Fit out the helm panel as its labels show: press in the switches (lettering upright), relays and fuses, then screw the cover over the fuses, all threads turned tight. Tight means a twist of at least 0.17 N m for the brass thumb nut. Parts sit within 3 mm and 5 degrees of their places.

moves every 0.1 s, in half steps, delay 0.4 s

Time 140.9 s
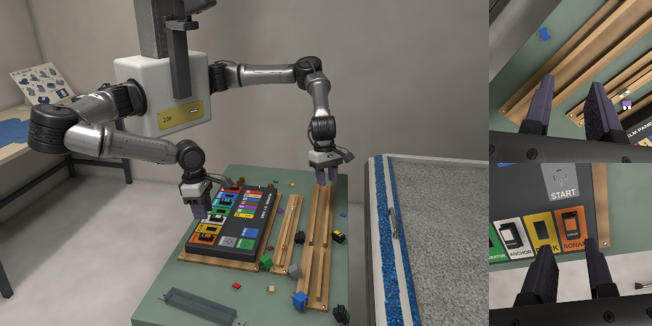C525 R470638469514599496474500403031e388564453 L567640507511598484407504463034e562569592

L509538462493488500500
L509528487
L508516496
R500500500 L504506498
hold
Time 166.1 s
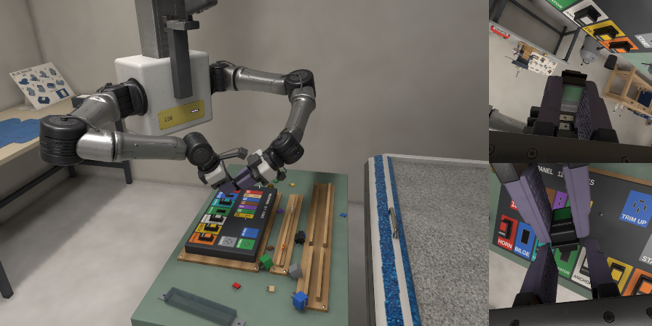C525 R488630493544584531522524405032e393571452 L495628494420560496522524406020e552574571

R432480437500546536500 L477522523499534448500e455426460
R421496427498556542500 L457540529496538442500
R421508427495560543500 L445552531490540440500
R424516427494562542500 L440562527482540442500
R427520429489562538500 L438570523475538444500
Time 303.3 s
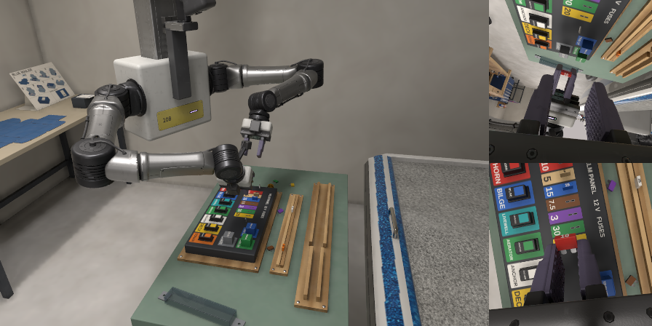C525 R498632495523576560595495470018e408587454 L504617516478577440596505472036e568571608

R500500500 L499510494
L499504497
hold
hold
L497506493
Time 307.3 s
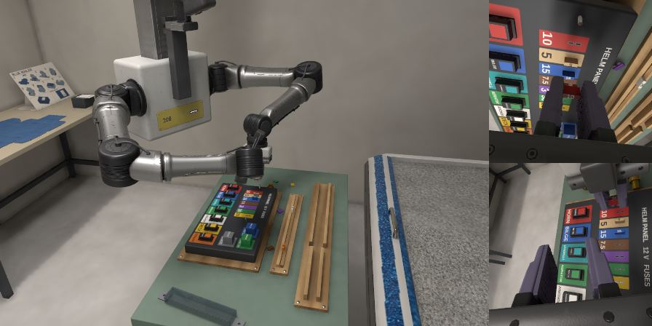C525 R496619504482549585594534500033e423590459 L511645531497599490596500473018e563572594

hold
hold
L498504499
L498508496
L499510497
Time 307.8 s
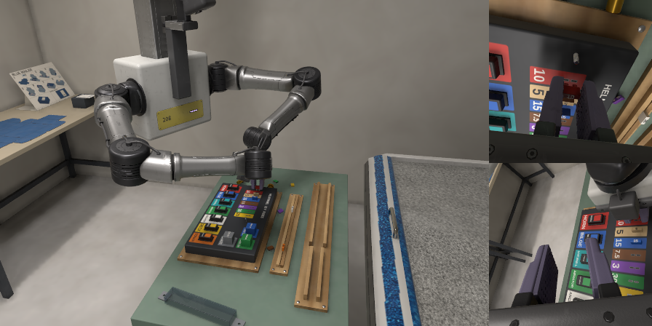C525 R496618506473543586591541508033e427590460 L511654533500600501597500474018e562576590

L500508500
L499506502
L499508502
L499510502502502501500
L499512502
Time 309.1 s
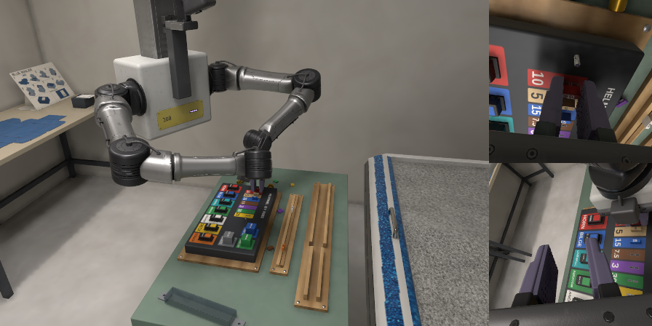C525 R496618506473543586591541508033e427590460 L511656533500600501596500474018e561578589

L500500500
hold
L500498500
L500490500
L500484500
L500490500498500499500
hold
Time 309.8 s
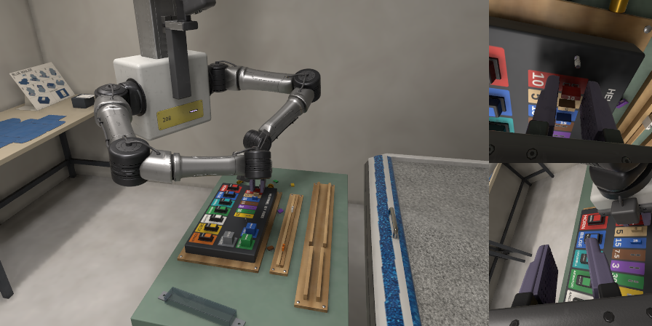C525 R496618506473543586591541508033e427590460 L511656533500600501596500474026e561578589

hold
hold
L502502501500500500474
hold
L500500500
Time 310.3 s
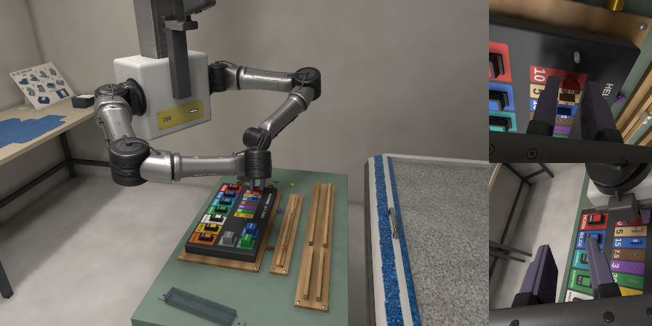C525 R496618506473543586591541508033e427590460 L511654533500600500596500474026e562577589

hold
hold
hold
L500502500
L500506500
L500510500
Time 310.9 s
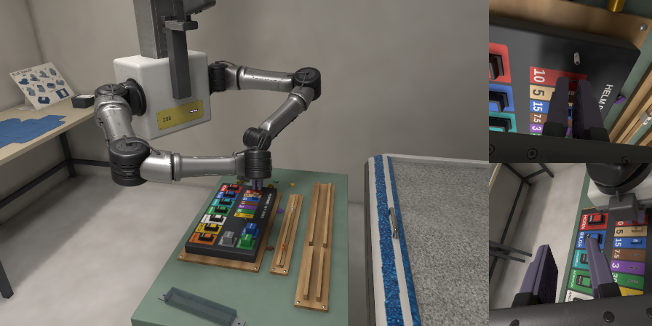C525 R496618506473543586591541508033e427590460 L511654533500600500596500474004e562577590

L499514502
L499520504
L498526506
L500532507
L498534506
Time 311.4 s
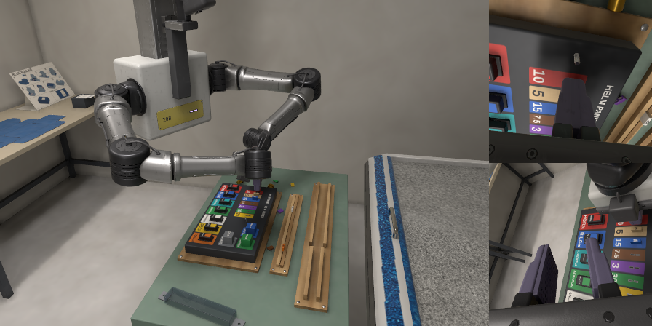C525 R496618506473543586591541508033e427590460 L511655533500600500596500474000e562577589

L500536507
hold
L500530510
L502520508
L500516507
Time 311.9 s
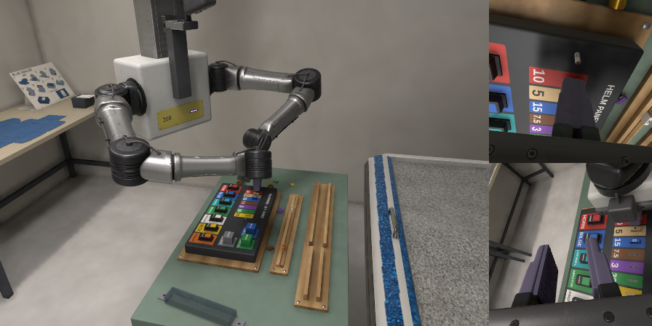C525 R496618506474543586591541508033e427590460 L511655533500600499596500473000e562578589

hold
L499514502
hold
hold
hold
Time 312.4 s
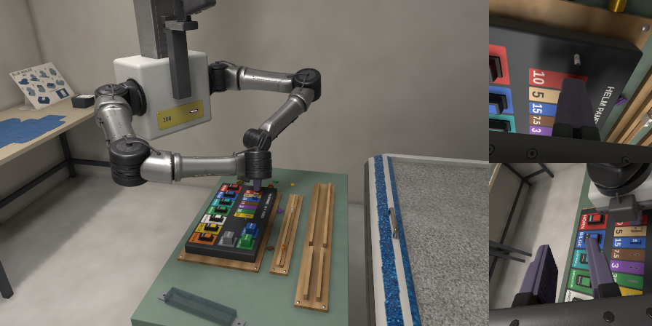C525 R496618506473543586591541508033e427590460 L511655533500600500596500474000e562578590

L499520502
L498524503
L499530504
L498536506
L500540507
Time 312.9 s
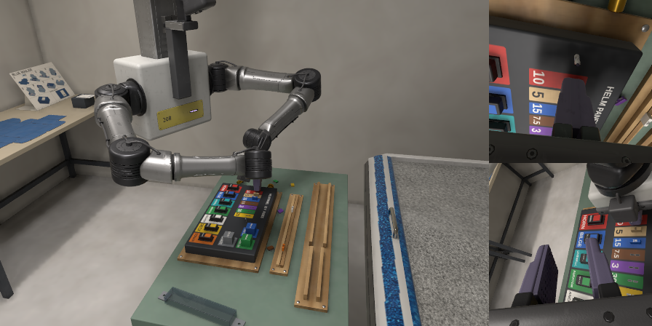C525 R496618506473543586591541508033e427590460 L511655533500600500596500474000e562578589

L500544507
hold
L500542510
L500530510
L502518508
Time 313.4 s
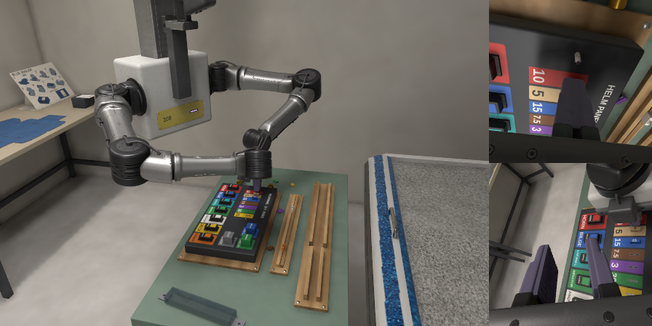C525 R497618506474543586591541508033e427590460 L511655533500600499596500473000e562578589

L501514506
hold
L499514502
hold
hold
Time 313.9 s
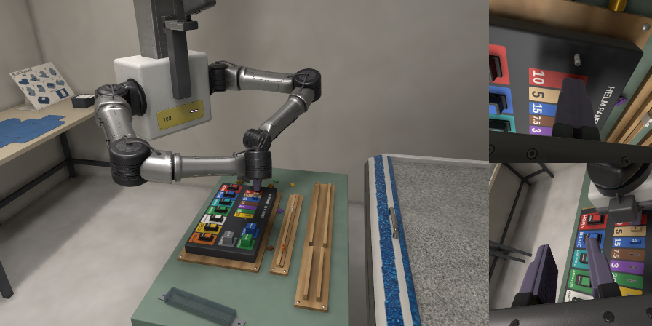C525 R496618506473543586591541508033e427590460 L511655533500600500596500474000e562578590

L499506502
L500500500502500501526
L500498500
hold
hold
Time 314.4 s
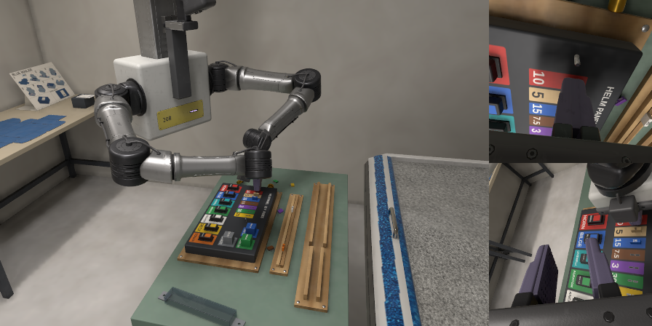C525 R496618506474543586591541508033e427590460 L511655533500600500596500474000e562578590

hold
hold
hold
hold
hold
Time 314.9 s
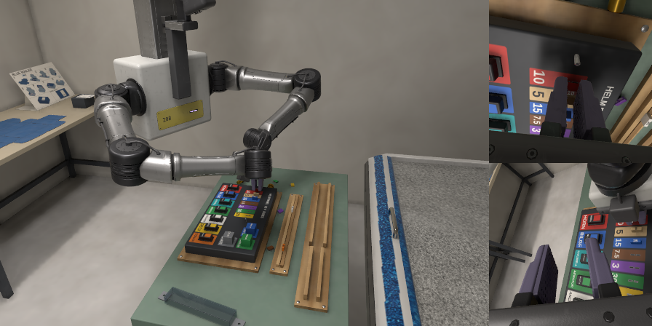C525 R496618506473543586591541508033e427590460 L511655533500600501596500474016e562578590

L500506500
L500512500
L500510500
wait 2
L500502500500500500474
hold
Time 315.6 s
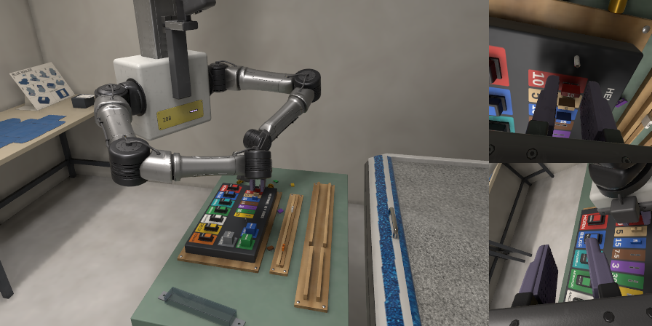C525 R496618506473543586591541508033e427590460 L511656533500600501596500474026e562579590

hold
hold
hold
hold
L500498500
L500496500
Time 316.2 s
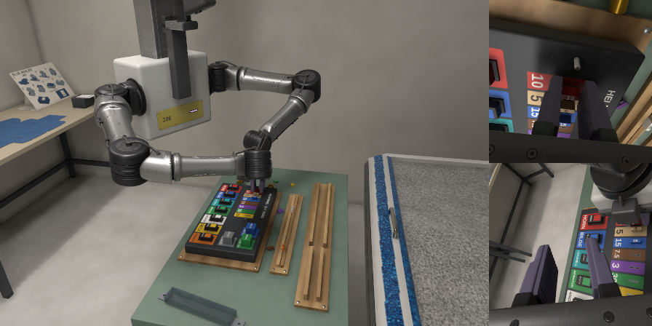C525 R496618506473543586591541508033e427590460 L511657533500600501596500474019e562579589

hold
hold
hold
L500498500500500500510
L500500500500500500508
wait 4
L500498500
L500492500
L500486500
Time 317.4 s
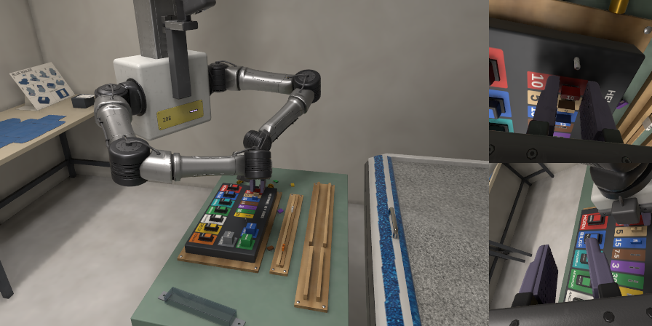C525 R496618506473543586591541508033e427590460 L511657533500600500596500474026e562579590

L500490500
hold
hold
L500502500500500500474
hold
hold
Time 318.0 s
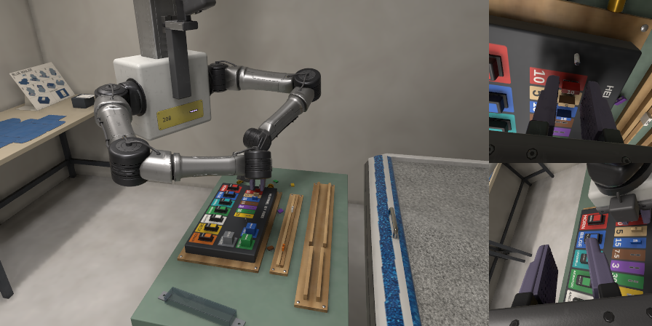C525 R496618506473543586591541508033e427590460 L511655533500600501596500474026e562578590

hold
hold
hold
hold
hold
hold
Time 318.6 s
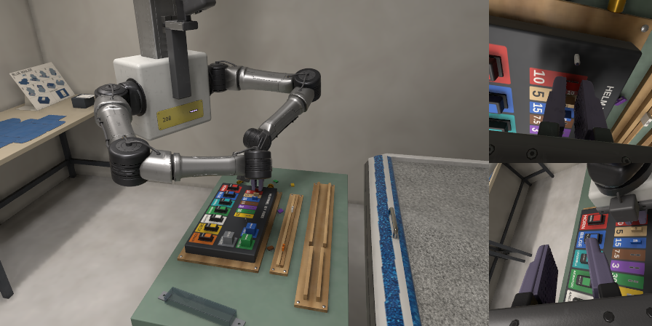C525 R496618506473543586591541508033e427590460 L511655533500600501596500474009e562578590

L500502500
L500506500
L499512502e499500497
L499516502
L498522503
L499524504
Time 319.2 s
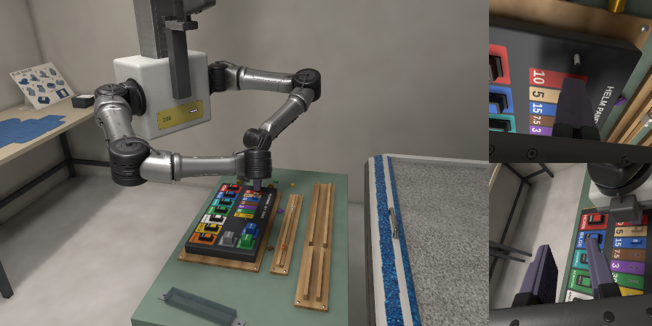C525 R496618506473543586591541508033e427590460 L511655533500600501596500474000e562578590

hold
hold
hold
L499530504
L498536506
L497540508
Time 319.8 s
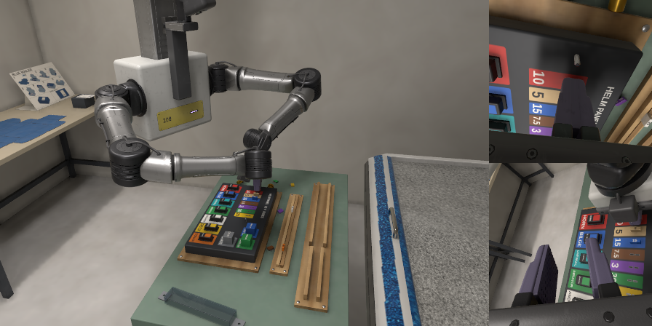C525 R496618506474543586591541508033e427591460 L511655533500600500596500473000e562578589

L499540509
L497538508
hold
L497538505
hold
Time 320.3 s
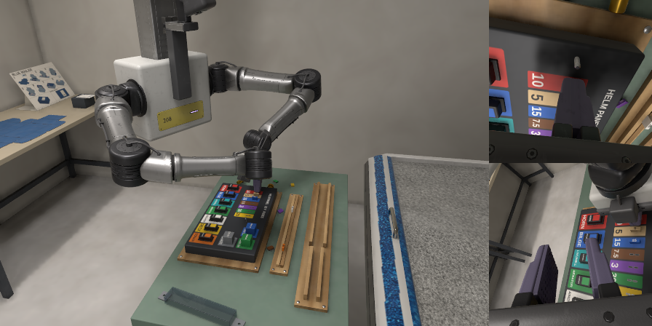C525 R497618506474543586591541508033e427591460 L511657533500600500596500473000e562578589

hold
hold
L498528506
L498520503
L499512502
L500508500
